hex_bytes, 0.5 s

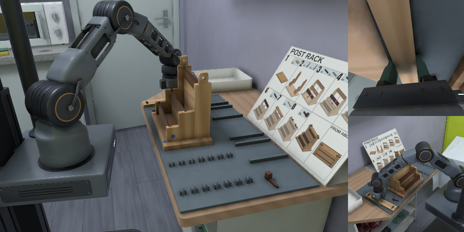R -21 436 1115, 0 100 0, 29 0 -96, 43. Base. Camera 457, -1 42 91, 100 2 0

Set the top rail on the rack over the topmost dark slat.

7F98203147FE8026D0A50800800800
